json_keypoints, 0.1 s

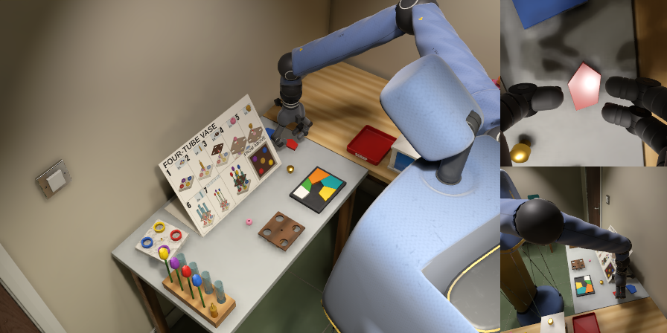R 854 -235 30, -1 0 -100, 4 -100 0, 39, tips 0 -32 159, 15 30 160, -15 30 160. Base. Camera -280 578 1460, 58 -32 -75, -53 -84 -5
{"arm": {"points": [855.0, -235.6, 149.8, 853.0, -205.8, 29.9, 855.5, -265.1, 29.8], "thumb": [0.0, -31.6, 158.9], "index": [15.2, 30.2, 160.0], "middle": [-15.2, 30.2, 160.2]}, "base": [0.0, 0.0, 0.000]}

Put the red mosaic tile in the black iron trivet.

{"arm": {"points": [855.7, -234.8, 137.8, 853.7, -205.7, 17.7, 856.8, -265.2, 18.0], "thumb": [0.0, -31.8, 158.8], "index": [15.2, 30.4, 160.0], "middle": [-15.2, 30.4, 160.3]}}
